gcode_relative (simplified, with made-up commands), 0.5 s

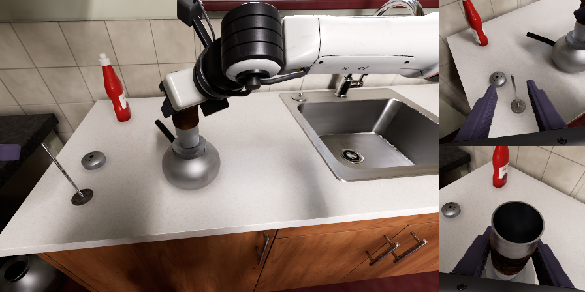R 549 -4 194, 70 33 -63, 43 -90 0, 56. L 448 286 208, 68 -36 -64, -46 -89 0, 50. Base. Camera 152 -16 417, 74 -14 -66, -18 -98 0

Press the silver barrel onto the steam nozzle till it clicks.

T1 G91 G1 X1.2 Y0.6 Z-18.3 A-0.9 B1.6 C-0.1 S46.5
